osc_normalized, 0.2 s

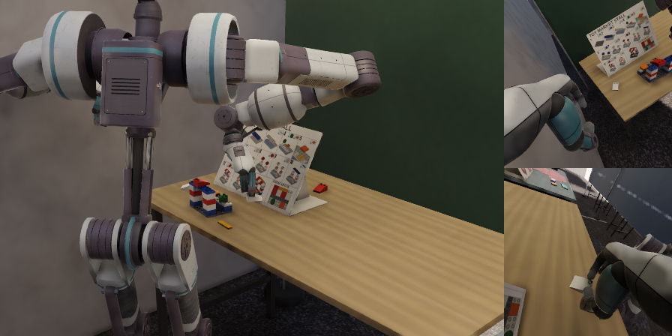R 306 -233 104, 5 -12 -99, -95 -30 -1, 9, tips 24 37 134, 27 76 136, 9 56 79. L 561 315 241, -11 -6 -99, -68 73 4, 23, tips 24 -28 133, 25 -88 135, 8 -55 93. Base. Camera -1552 -538 826, 94 15 -32, 16 -99 0

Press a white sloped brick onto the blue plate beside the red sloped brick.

[0.095, 0.280, 0.085, 0.006, -0.004, 0.202, 1.00, 0.000, 0.000, 0.000, 0.000, 0.000, 0.000, 0.000, 0.000, 0.000, 0.000, 0.000, 0.000, 0.000, 0.000, 0.000, 0.61, 0.000, 0.000, 0.000, 0.000, 0.000, 0.000, 0.000, 0.000, 0.000, 0.000, 0.000, 0.000]
